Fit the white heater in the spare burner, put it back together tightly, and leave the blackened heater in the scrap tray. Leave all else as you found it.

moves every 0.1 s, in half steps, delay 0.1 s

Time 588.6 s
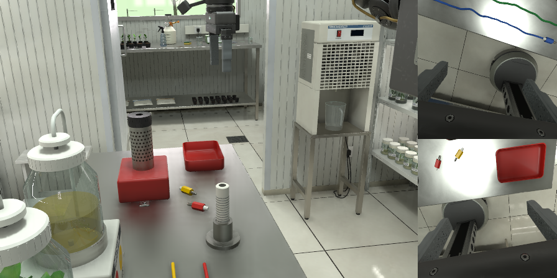C519 R504537491500600500478500597110e543450536 L554543300500600500478500597110e609451280

hold
R501500502
R500498504500502500500
R500496513501504502500
R501494522501506502500
R503494530499508503500e521496518
R502492538499510503500e527494524
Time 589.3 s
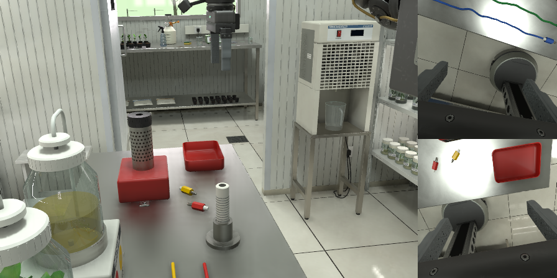C519 R504536494499600500481500598110e545450537 L554543300500600500478500597110e609451280

R506492545498512505500e533496528
R507492551498514505500e537500535
R510492556497516504500e541504539
R512494561497516504500e545506542
R516498564496518505500e551510545
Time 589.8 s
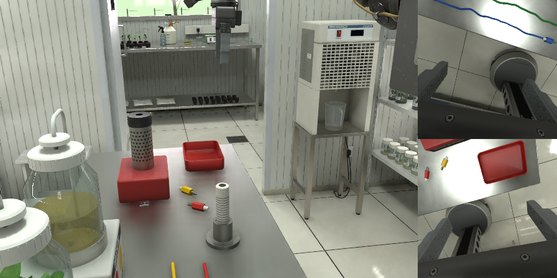C519 R506534506495600498492501600110e553450545 L554543300500600500478500597110e609451280

R522502563495520503500e555516548
R527508563493520504500e556524549
R529514559490520503500e557530551
R531522554489518501500e557538551
R532530544487518500500e553546549
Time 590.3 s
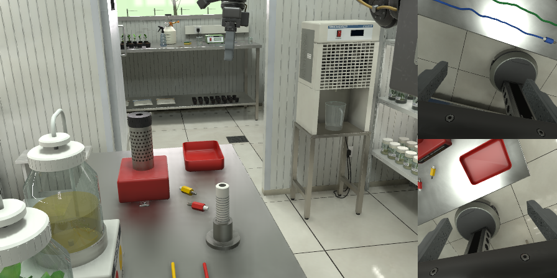C519 R512536522492599492509508599110e567455558 L554543300500600500478500597110e609451280

R534538534484516500500e550556546
R533544523483514498500e544564544
R532550510483512498500e537572539
R528556494480508497500e530576534
R526558477478504496500e520584528
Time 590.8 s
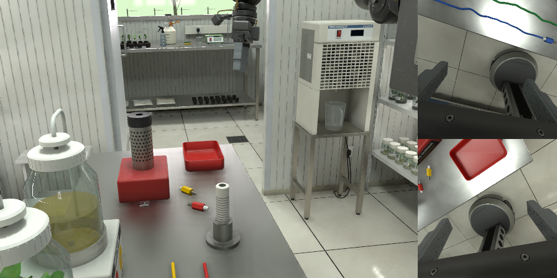C519 R520547528491597479521523595110e579470570 L554543300500600500478500597110e609451280

R520560462478502496500e507592521
R515558447478498496500e493594513
R512556433479492495500e482588509
R508550421479488495500e469584496
R505546411480484497500e461584491
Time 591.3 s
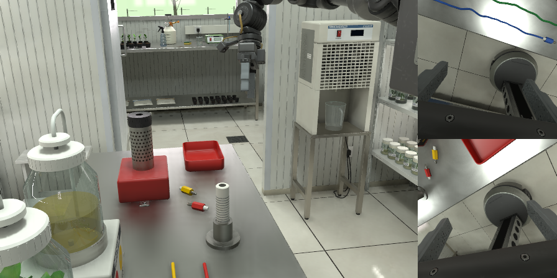C519 R524562516496592460521540589110e580492575 L554543300500600500478500597110e609451280

R503538403483480498500e448582483
R503530399486476499500e437564475
R500520398488474499500e428546468
R501512400492472502500e422538460
R505508402495470503500e419526455
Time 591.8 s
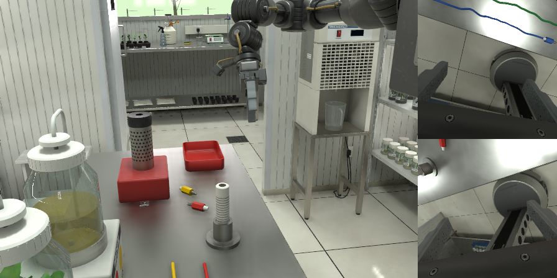C519 R525570491506586449505551586110e566510570 L554543300500600500478500597110e609451280

R506504409499468503500e416512449
R504498418503468505500e417500447
R504494427506468508500e421486445
R505492438509468509500e424474443
R506490447512468510500e430464442
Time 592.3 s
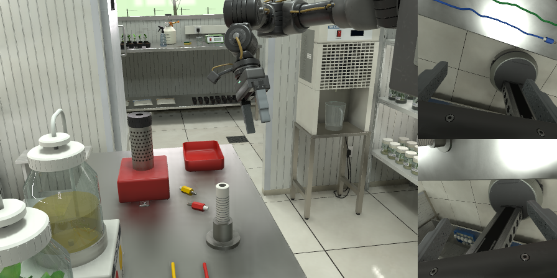C519 R526570470516587454478549585110e546513557 L554543300500600500478500597110e609451280

R503490460513470511500e436456444
R500490470516474512500e444448446
R498490479518476513500e448444446
R495488487518478513500e458440447
R493488495518478513500e466438450
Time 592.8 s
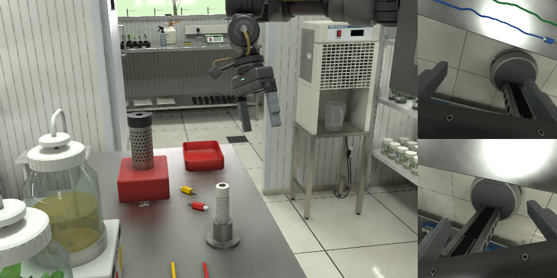C519 R527568461516594470454534582110e531501542 L554543300500600500478500597110e609451280

R489486501518482513500e474438455
R488488507520484512500e476442456
R487486509518486513500e483446459
R488486511517488511500e488444465
R489486513515492510500e494452467
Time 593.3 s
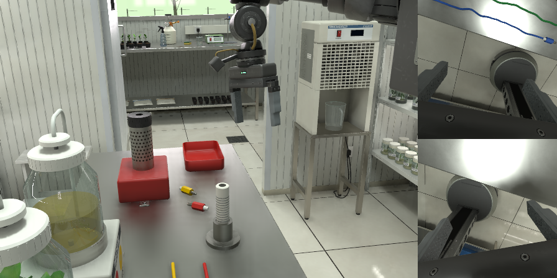C519 R524564462508599487439515578110e524486531 L554543300500600500478500597110e609451280

R489486513514494509500e496458475
R490488512511494508500e498462476
R490490510511494508500
R493492508507496505500
R494494506505498504500
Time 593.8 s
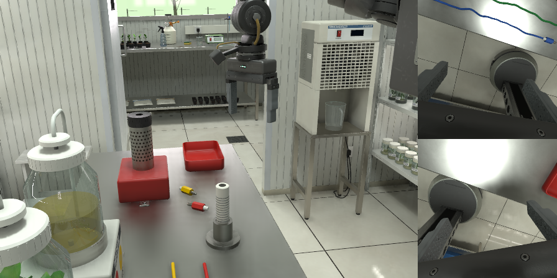C519 R521561465501600499434502575110e523476525 L554543300500600500478500597110e609451280

hold
hold
R501500502
hold
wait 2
B504500491
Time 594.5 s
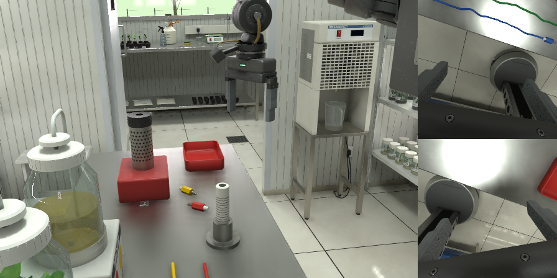C519 R520561466500600500434500575110e523475524 L554543300500600500478500597110e609451280

B511500475
L496500502 B519499458
R493504504 B522499452
L489500506 B520499458
B512500474
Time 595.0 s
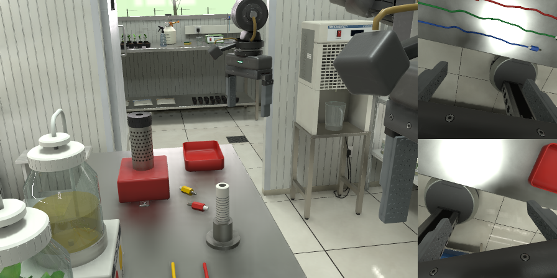C519 R519561476500600500442500581110e527475534 L535543308500600500488500599110e587451283

hold
R512492493 L517498493
hold
hold
hold
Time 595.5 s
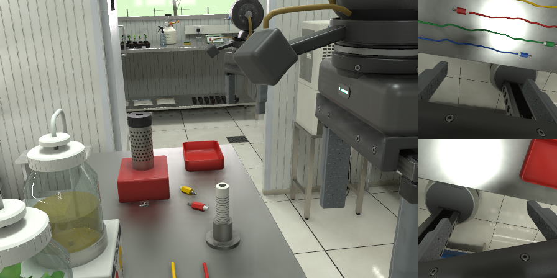C519 R519560481499600500445500584110e530475538 L528543312500600500492500600110e578451284

hold
hold
hold
hold
hold
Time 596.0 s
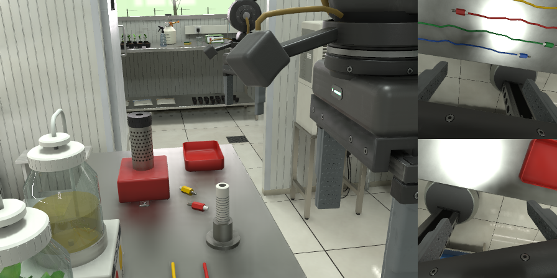C519 R518561481500600500445500584110e529475538 L527543312500600500492500600110e578451284

hold
R482498500500502500474e500484491
R465492498500506500500e500472487
R437482493500522500500e497460472
R413478490500540500500e489466463
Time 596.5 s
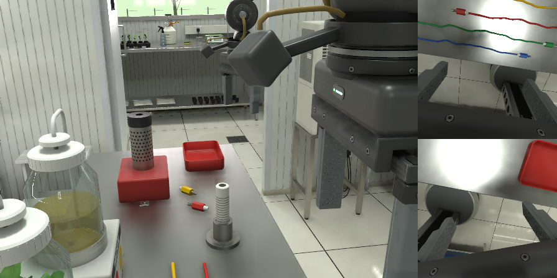C519 R515560481500600500447500585090e529472537 L527543312500600500492500600110e578451284

R392474489500554500500e482476453
R386476491500560500500
R382476491500564500500
R384478491500564500500
R388480490501564502500
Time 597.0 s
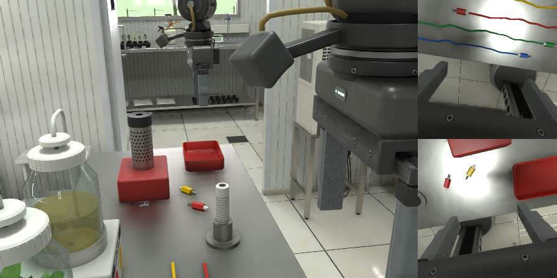C519 R489554478500600499489501599084e525467525 L527543312500600500492500600110e578451284

R385482489501562502500
R390486489502558499500e464514394
R395494490502550499500e468514381
R420502491501532502500
R450508495501514502500
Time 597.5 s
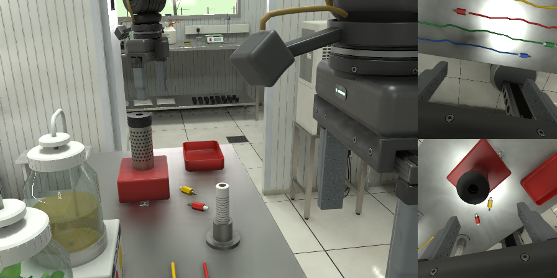C519 R461550475501600499540500592084e516470501 L527543312500600500492500600110e578451284

R477508499
hold
hold
hold
hold
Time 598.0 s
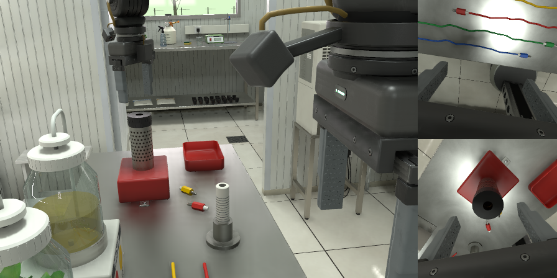C519 R455551475501600500545500589084e514474491 L527543312500600500492500600110e578451284

R501512497501504502500
R504528498501508502500
R504546500500510500500
R504560503500512500500
R501570502
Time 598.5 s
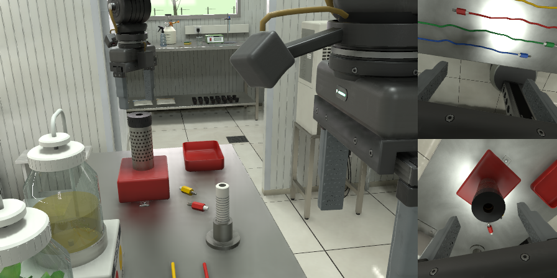C519 R455556474500600500549500587084e513477493 L527543312500600500492500600110e578451284

R500572500
R500558500
R502538499500500500463
R502520499
R500508500
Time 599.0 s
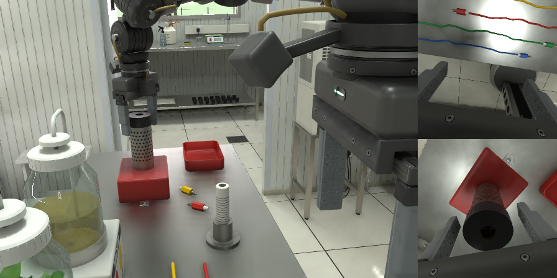C519 R455571474500600500552500585083e511486495 L527543312500600500492500600110e578451284

hold
hold
hold
hold
hold
R500500500498454501500
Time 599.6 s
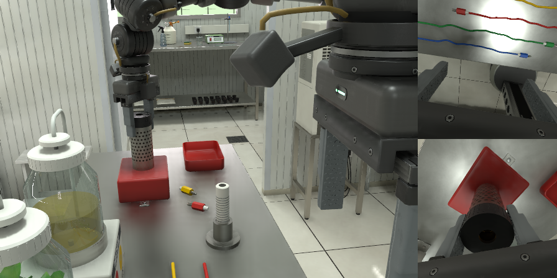C519 R455572474500600500552500585056e511487495 L527543312500600500492500600110e578451284

R500500500498408501500
R500500500500380500500
R500500500500380500500e502490499
R500500500500380500500
R500500500500380500500e500500500
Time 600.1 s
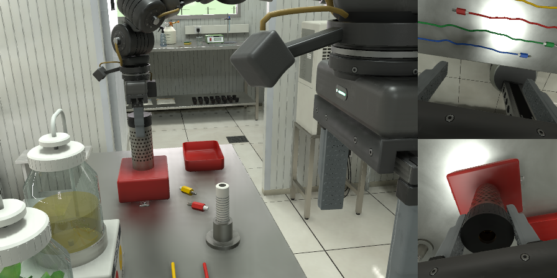C519 R455572474500600500473500596055e512484495 L527543312500600500492500600110e578451284

R500500500500380500500e499502498
R500500500499380498500e499506498
R500500500499382498500
R500500500499380498500e500502500
R500500500499380498500e499504498
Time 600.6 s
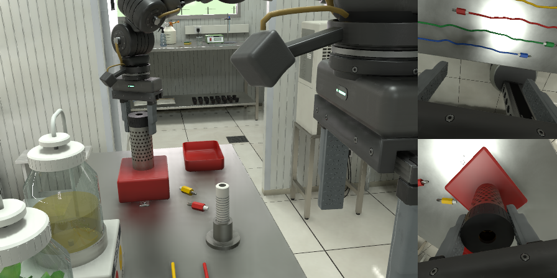C519 R455572474500600500403500525055e512484495 L527543312500600500492500600110e578451284

R500500500499380498500e500502500
R500500500499382498500e500502500
R500500500499382498500e500502500
R500500500499380498500e500502500
R500500500499380498500e500500496
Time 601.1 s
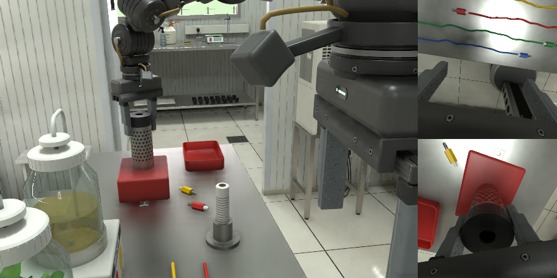C519 R455572474500600500430500429055e512484495 L527543312500600500492500600110e578451284

R500500500499380498500e500500496
R500500500500378500500e500500500
R500500500500380500500e499502498
R500500500500380500500e499502498
R500500500500382500500e500500500
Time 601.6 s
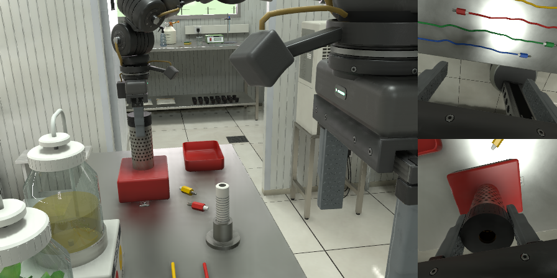C519 R455572474500600500526500403055e512484495 L527543312500600500492500600110e578451284

R500500500500380500500e499502498
R500500500500380500500
R500500500500380500500e500500500
R500500500500380500500e500502500
R499500498500380500500e500504500
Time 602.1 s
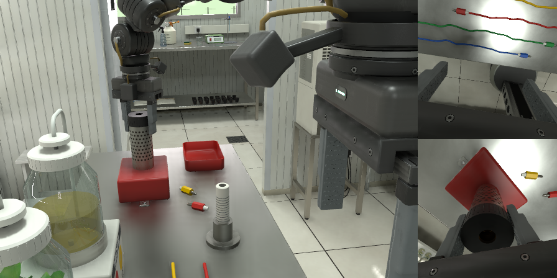C519 R455572474500600500596500474055e512484495 L527543312500600500492500600110e578451284

R499500498500380500500
R499500498499388498500
R500500500499424498500
hold
R500500500500496500500
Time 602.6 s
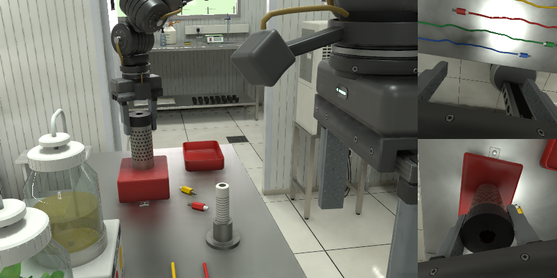C519 R455572474500600500583500555055e512482494 L527543312500600500492500600110e578451284

hold
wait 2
R500500500500502500511
R500500500500512500500
R500500500500550500500
R500500500500590500500
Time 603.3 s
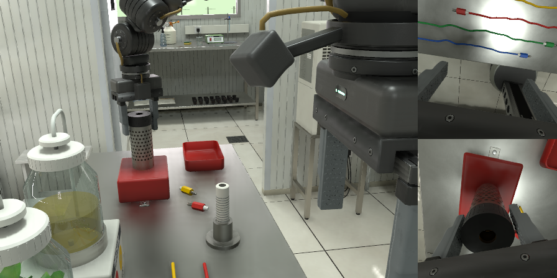C519 R455572474500600500586500550067e512482494 L527543312500600500492500600110e578451284

R500500500500614500500
R500500500500618500500
R500500500500620500500
R500500500500620500500
R501500502502620499500e498510496
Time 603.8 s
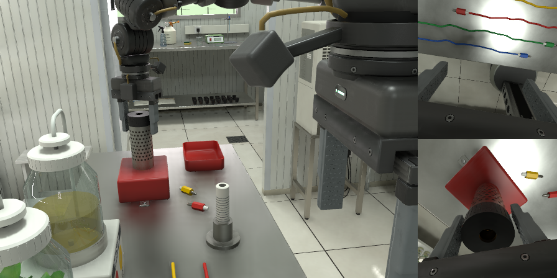C519 R455572474500600500590500456066e511487495 L527543312500600500492500600110e578451284

R501500502502620499500e499504498
R500500500500620500500e501494502
R502500499500620500500
R500498500500618500500e500500500
R500500500500618500500e500500500
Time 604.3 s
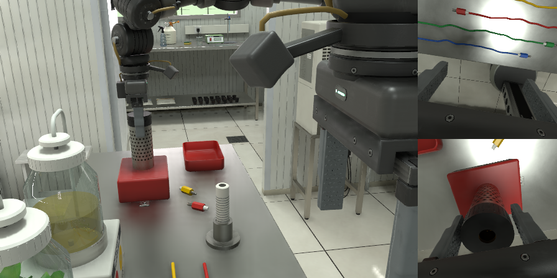C519 R455572474500600500507500400066e511488495 L527543312500600500492500600110e578451284

R501500502500620500500e501494502
R500500500500620500500e500500500
R500498500500620500500e500500500
R500500500500618500500e500500500
R500500500502618499500e500500500
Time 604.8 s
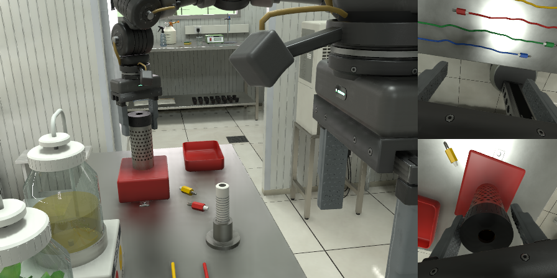C519 R455572474500600500418500443066e511488495 L527543312500600500492500600110e578451284

R500500500502620499500e500500500
R502500499500620500500e500500500
R502500499500620500500e500500500
R500500500500618500500e500498500
R500500500500618500500e500500500
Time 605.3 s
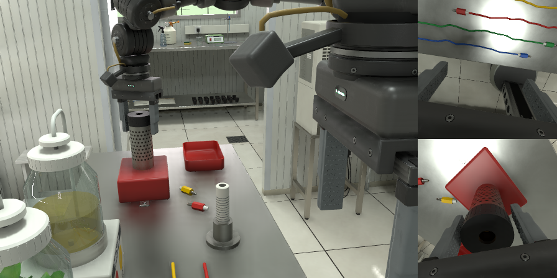C519 R455572474500600500410500543066e511488495 L527543312500600500492500600110e578451284

R500500500500618500500e500502500
R501500502500620500500e500502500
R500498500500620500500e500500500
R500498500500618500500e500500500
R500500500500620500500
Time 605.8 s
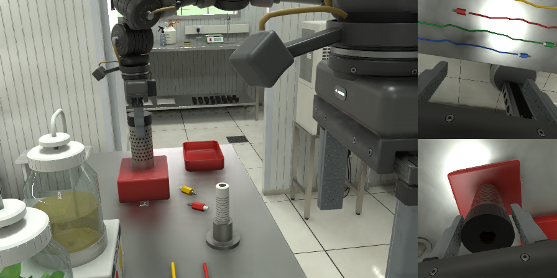C519 R455572474500600500491500600066e511488495 L527543312500600500492500600110e578451284

R501502502500612500480e499510503
R501500502500572500500
R500498500500518500500
R502500499500456500500
R502500499500408500500
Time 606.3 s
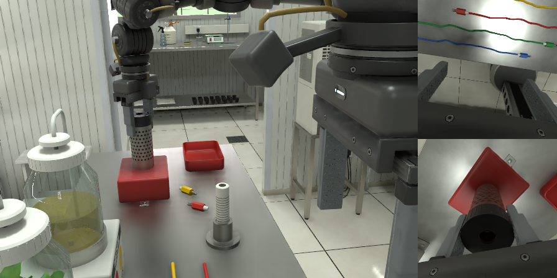C519 R455572474500600500547500588055e511490496 L527543312500600500492500600110e578451284

R500500500500386500500
R502500499500380500500
R502500499500380500500
R500500500500380500500
R500500500500380500500e502490499
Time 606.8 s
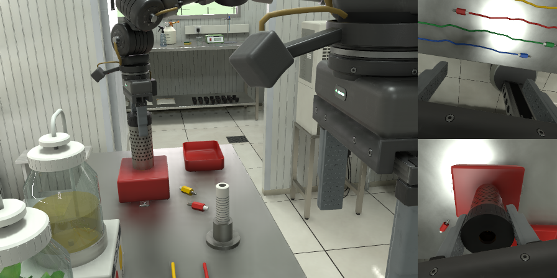C519 R455572474500600500452500588055e512486495 L527543312500600500492500600110e578451284

R500500500500380500500
R500500500499382498500e501500502
R501500502499382498500e500504500
R501500502499380498500
R500500500499380498500e500502500
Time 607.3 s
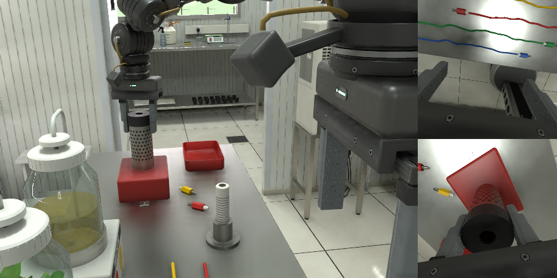C519 R455572474500600500400500503055e512484495 L527543312500600500492500600110e578451284

R500500500499382498500
R498500501499380498500e499504498
R498500501500380500500e499504498
R498500501500380500500e499504498
R498500501500380500500e499504498
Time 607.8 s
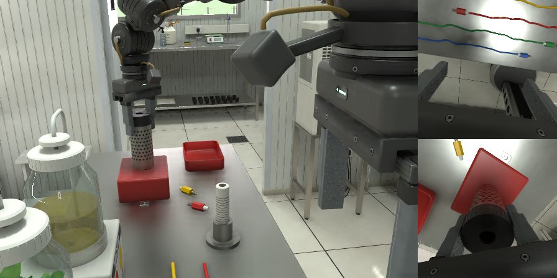C519 R455572474500600500446500416055e512484495 L527543312500600500492500600110e578451284

R498500501500380500500
R498500501500382500500e500500500
R498500501500382500500
R497500499500380500500e500502500
R497500499500380500500e499504498
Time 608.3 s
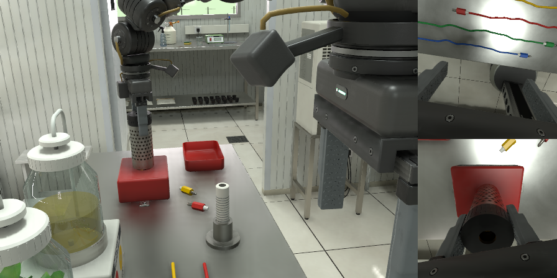C519 R455572474500600500546500411055e512483495 L527543312500600500492500600110e578451284

R497500499500380500500e499504498
R499500498500380500500e499504498
R499500498500380500500
R499500498500380500500e501494497
R499500498500382500500
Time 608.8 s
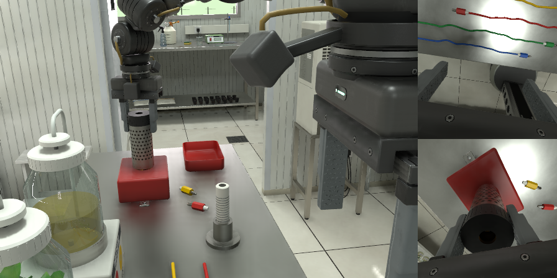C519 R455572474500600500600500495055e512484495 L527543312500600500492500600110e578451284

R499500498500386500500
R499500498500426500500
R499500498500470500500
hold
hold
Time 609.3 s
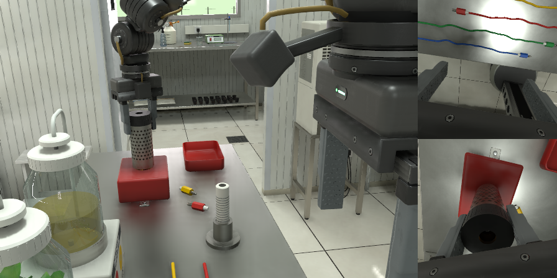C519 R455571474500600500583500556055e512481494 L527543312500600500492500600110e578451284

R502500499500502500511
R502500499500512500500
R499500498500552500500
R498500501500592500500
R501500502500614500500
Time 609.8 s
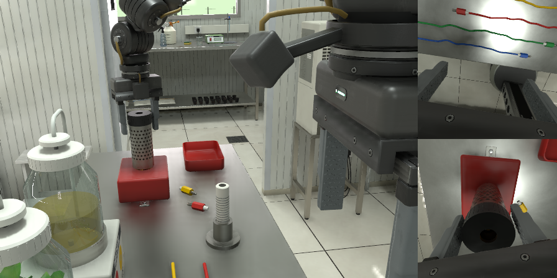C519 R455571474500600500593500536066e512481494 L527543312500600500492500600110e578451284

R501500502500620500500
R501500502500618500500
R501500502500620500500
R500500500502620499500e497516495
R500500500502618499500e499504494
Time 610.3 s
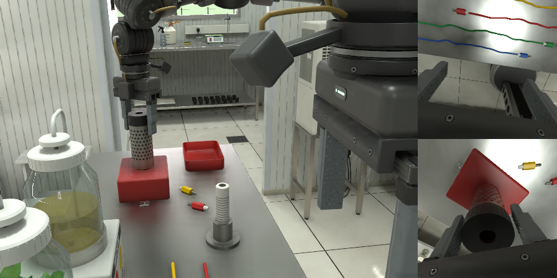C519 R455572474500600500578500438066e511487496 L527543312500600500492500600110e578451284

R501500497500618500500e500496496
R500500500500620500500
R501500502500620500500e500500500
R501500502500618500500
R501498502500618500500e501494502
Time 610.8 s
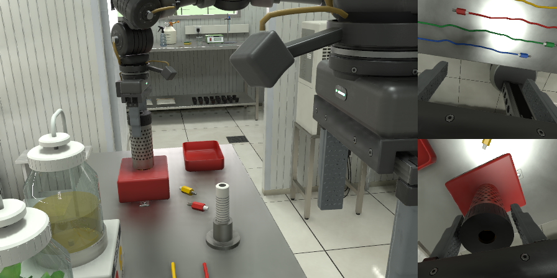C519 R455572474500600500486500401066e511488495 L527543312500600500492500600110e578451284

R500500500500620500500e501494502
R500500500502618499500
R502500499500618500500e500500500
R500500500500620500500
R501500502500620500500e501494502
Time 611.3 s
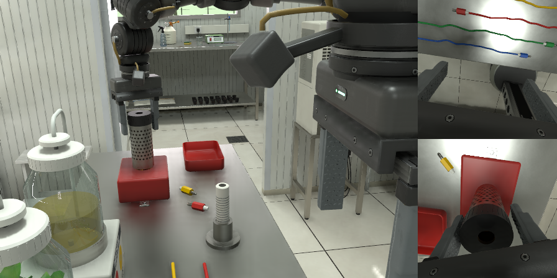C519 R455572474500600500408500462066e511488495 L527543312500600500492500600110e578451284

R500500500500620500500
R502498499502618499500e500496496
R502500499500620500500e500498500
R500500500500618500500e500498500
R501500502500620500500e500502500
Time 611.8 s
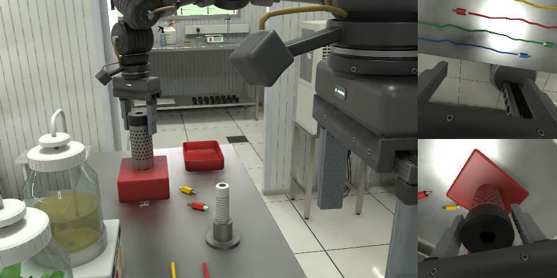C519 R455572474500600500421500561066e511488495 L527543312500600500492500600110e578451284

R501500502500618500500e500500500
R500500500500620500500e500500500
R500498500500618500500
R502500499500618500500
R501500502500612500481e499512503
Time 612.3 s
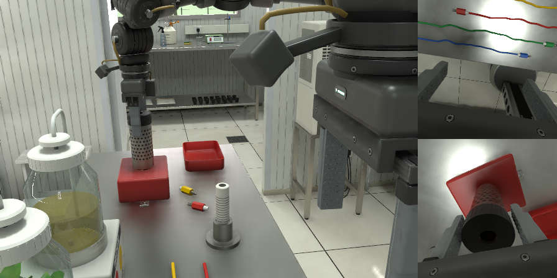C519 R455571474500600500512500599066e511489495 L527543312500600500492500600110e578451284

R500500500500570500500
R500500500500520500500
R500500500500456500500e502484499
R500500500500410500500
R500500500500384500500
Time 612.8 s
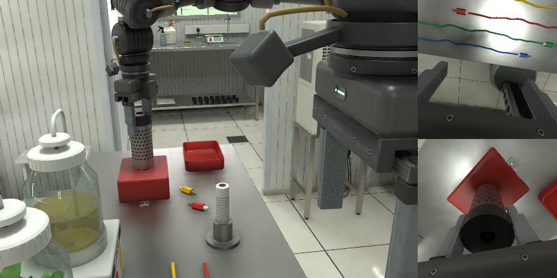C519 R455572474500600500532500595055e511489495 L527543312500600500492500600110e578451284

R500500500500382500500
R500500500500382500500
R500500500500380500500
R500500500500380500500e501492497
R500500500500380500500e500500500
